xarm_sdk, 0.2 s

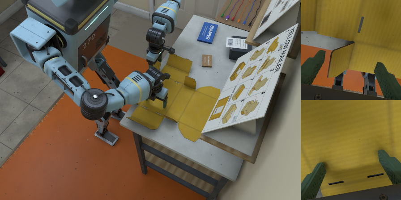R 468 -68 843, 0 0 -100, 100 0 0, 90. L 370 113 884, -1 -2 -100, 0 -100 2, 85. Base. Camera 825 -666 1951, -29 45 -84, 87 49 -4
right.set_servo_cartesian([468.1, -68.4, 843.4, -179.8, 0.2, 90.1])
right.set_gripper_position(699)
left.set_servo_cartesian([369.8, 112.9, 884.5, 178.7, 0.6, 0.1])
left.set_gripper_position(659)
base.move(0.0, 0.0, 0.0)

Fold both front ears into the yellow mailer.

right.set_servo_cartesian([467.6, -67.9, 832.9, -180.0, 0.2, 90.2])
left.set_servo_cartesian([369.7, 113.1, 881.8, 178.4, 0.2, 0.1])
base.move(-0.1, 0.1, 0.0)
